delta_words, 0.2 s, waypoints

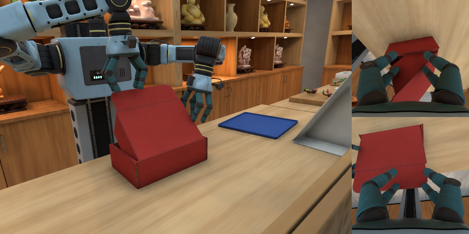R -141 95 656, 3 100 -2, -86 2 -51, 50, tips 18 -33 131, 19 33 131, -19 33 131, -19 -33 131. L 49 213 739, -25 96 -13, 45 -1 -90, 50, tips 18 33 131, 19 -33 131, -19 -33 131, -19 33 131. Base. Camera 342, -1 28 96, 100 4 0

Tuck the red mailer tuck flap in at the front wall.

R right 16 down 7 away 45 tipnear 1 ccw 5 close 1i500500500m500500500r500500500 L down 2 near 1 tipaway 0 open 1t500500500i500499500m500502500r500499500 B501499500
